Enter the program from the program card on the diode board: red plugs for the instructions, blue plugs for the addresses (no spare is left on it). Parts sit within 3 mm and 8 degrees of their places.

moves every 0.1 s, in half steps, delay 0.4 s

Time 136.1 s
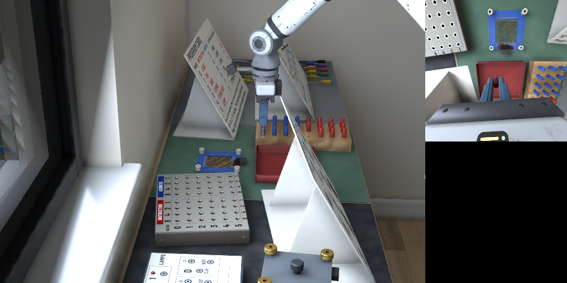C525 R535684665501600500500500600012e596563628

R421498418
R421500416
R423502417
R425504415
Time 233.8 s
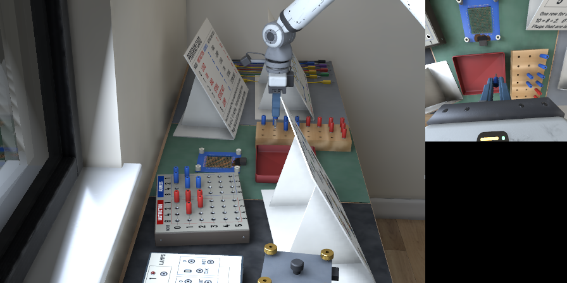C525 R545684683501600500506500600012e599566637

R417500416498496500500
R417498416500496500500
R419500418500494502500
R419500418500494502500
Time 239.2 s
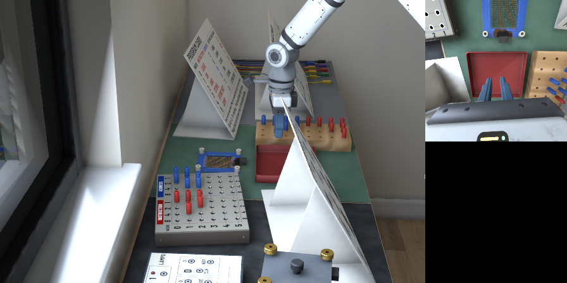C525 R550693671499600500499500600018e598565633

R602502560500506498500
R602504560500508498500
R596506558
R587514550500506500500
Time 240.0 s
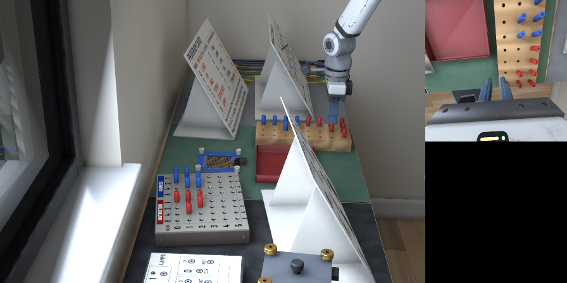C525 R591694695500600500509500600018e619560647

hold
R500500500
hold
R500504500
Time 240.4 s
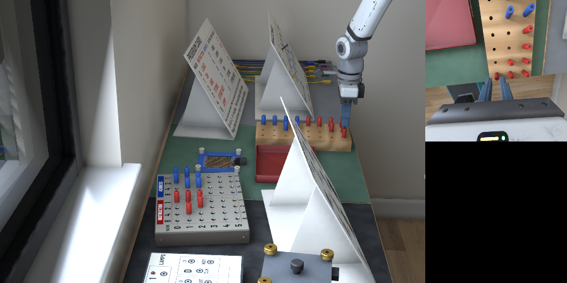C525 R599699700500600499511501599018e624563653

R498510500
R498520500
R498528502
R500530500
R500526500
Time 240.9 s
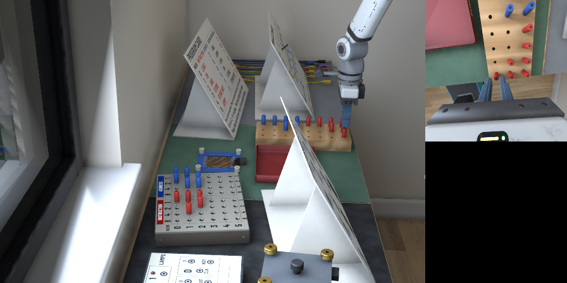C525 R599700700500600500511500599018e624563653

R500516500
R500508500
hold
hold
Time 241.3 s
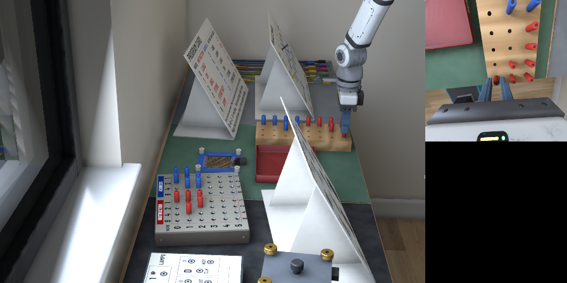C525 R599705700500600500511500599018e622567656

R500500500500500500482
hold
hold
hold
R500498500
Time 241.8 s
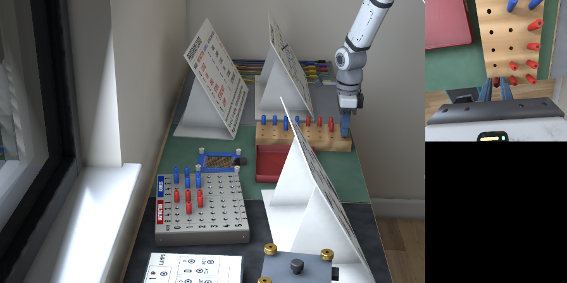C525 R599707700500600500511500599018e621568657

R500480500
R500456500
R500430500
R498416498
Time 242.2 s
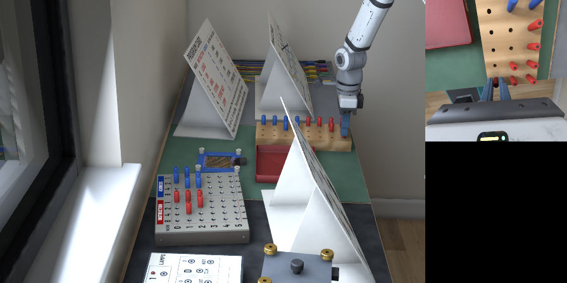C525 R599707700500600500511500599012e621568657

R478418483500504500500
R448432464500510500500
R420452446500514500500
R406470439500516500500
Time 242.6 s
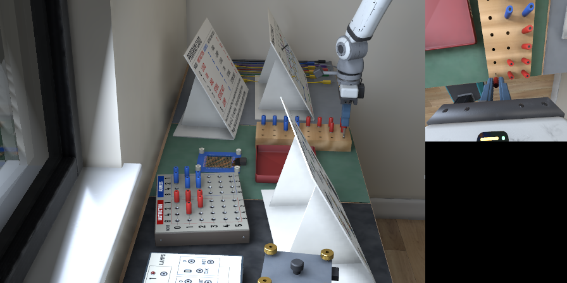C525 R599694700500600500511500599012e625560651

R401482436498518500500
R399488434498518502500
R399490434500518502500
R399490434500518502500
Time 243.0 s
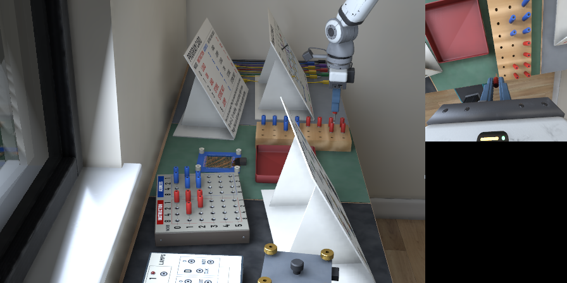C525 R587684692500600500518500598012e622555642

R399490434500518502500
R399490434498518502500
R399488432498516500500
R401488430498516500500
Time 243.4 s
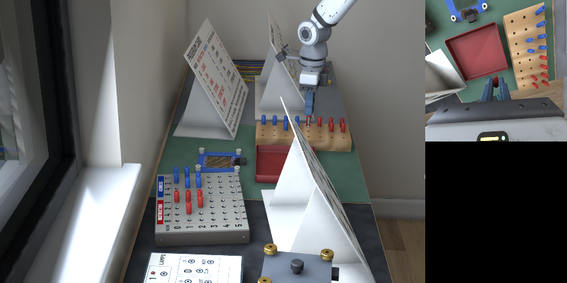C525 R567681679500600501531499595012e613555635

R408490423
R417492414500502502500
R431494403500492502500
R440496396500484502500
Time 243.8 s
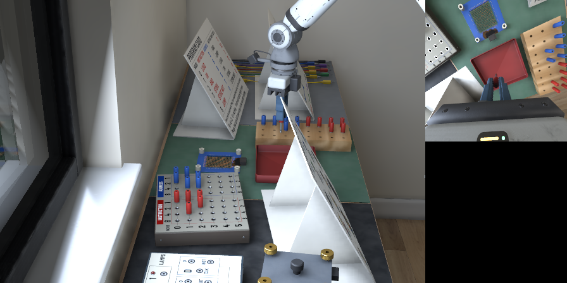C525 R546679666501600500542500591012e604557627

R446498391500478500500
R449500389500478500500
R450504391498476500500
R450508391498476502500
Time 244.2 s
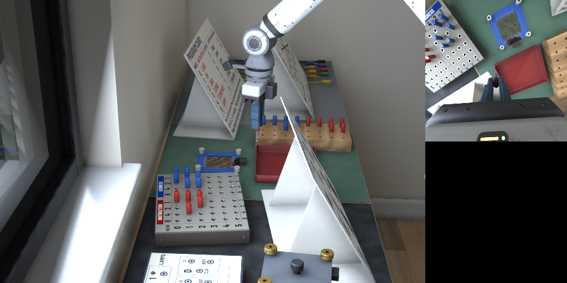C525 R530678648500600500542500591012e595559619

R452514392498476500500
R452516390500476500500
R452518390500476500500
R452518392500476502500
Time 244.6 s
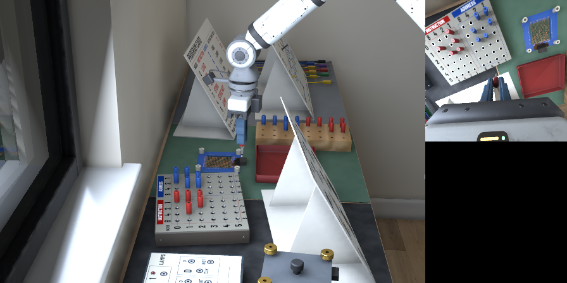C525 R518679623500600500524500597012e588561605

R457520400498478502500
R464522415498480500500
R475524439500486500500
R482522462500490502500
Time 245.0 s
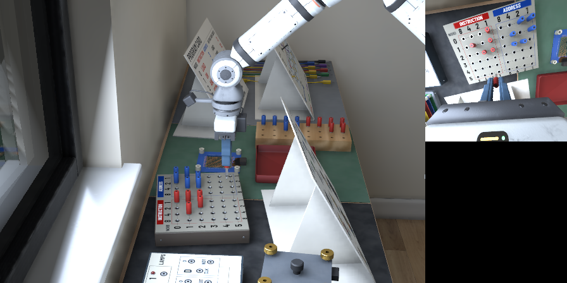C525 R509682603501600500510499600012e583565597

R492514483
hold
R500500500
hold
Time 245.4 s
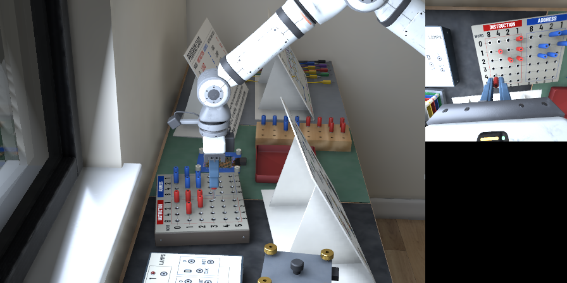C525 R503687588501600500497500600012e577571589

R500500500
R502520500
R504542500
R506552503
R502542502
R502538500
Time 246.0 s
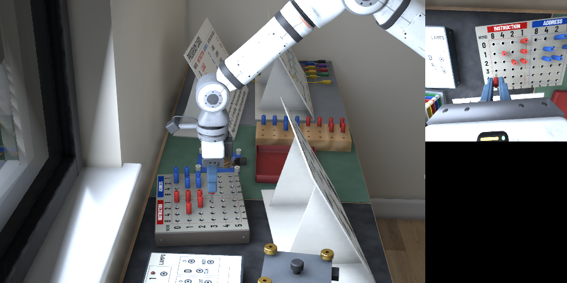C525 R502688586500600500496500600012e576573587

R500540500
R500540500
R500532500
R500518500
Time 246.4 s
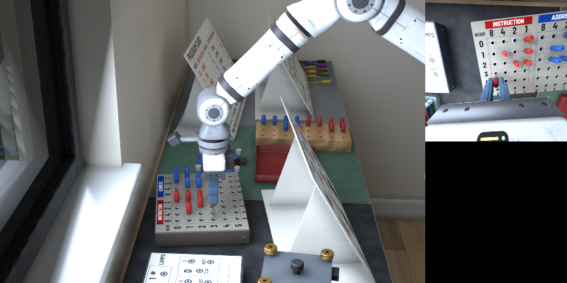C525 R502697587500600500496500600012e573578588

hold
R500502500
hold
R500502500500500500510
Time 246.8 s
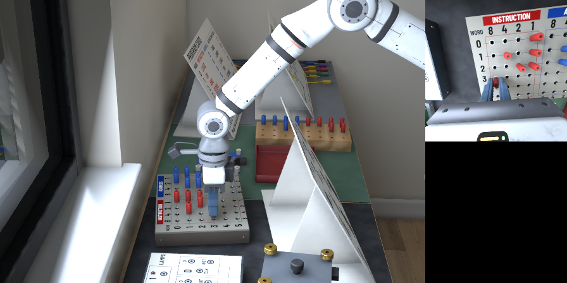C525 R503705587500600500496500600012e570582588

R500502500500500500506
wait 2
R500498500
R500484500
R500468500
